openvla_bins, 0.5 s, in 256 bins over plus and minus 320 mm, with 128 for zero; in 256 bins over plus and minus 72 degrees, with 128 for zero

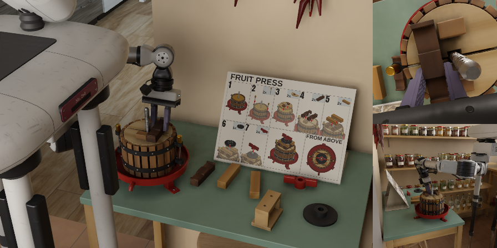R -82 6 1818, -6 95 30, -93 -16 32, 29. Base. Camera 1113, -3 -86 -51

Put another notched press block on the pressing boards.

128 128 128 128 128 128 103 128 128 128
